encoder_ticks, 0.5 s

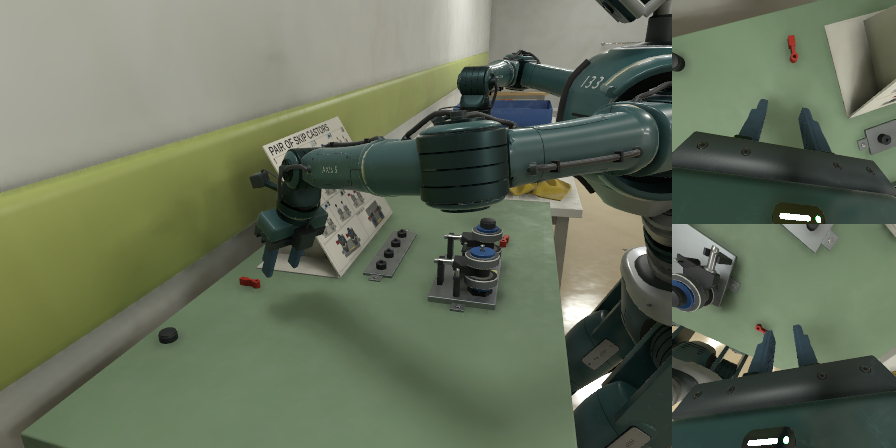R joints 101 55 -94 134 -82 89 -147, 319 -180 1000, 0 0 -100, 71 -70 0, 27. L joints 91 49 -101 87 86 -53 11, 595 238 934, 39 -22 -89, -49 -87 0, 45. Torso joints 399. Base. Camera 213 946 1290, 34 -88 -34, -94 -35 -4
3200,2670,976,3571,1116,3062,380,27,3084,2603,896,3038,3029,1441,2173,45,399,0,0,2048

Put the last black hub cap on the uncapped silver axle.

3194,2670,971,3572,1107,3058,381,27,3017,2539,908,2754,3025,1558,2185,45,403,0,0,2048
